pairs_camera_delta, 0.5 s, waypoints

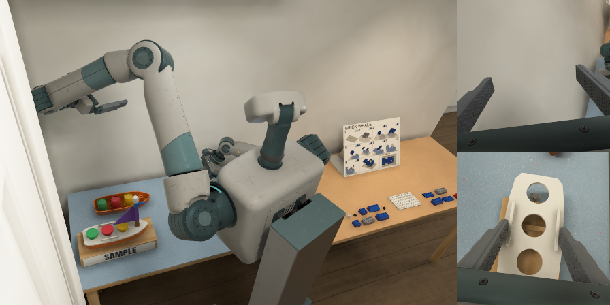R -168 155 1751, -61 72 33, -36 -63 69, 79. L -410 -220 1271, 45 -27 85, 67 73 -12, 128. Camera 1317, 11 -77 -63

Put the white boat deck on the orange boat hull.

R: position x=-201 y=+4 z=-79 rotation rx=+0.1 ry=+0.1 rz=+0.0 grip=-11 | L: position x=-1 y=+1 z=+0 rotation rx=+0.1 ry=+0.1 rz=+0.0
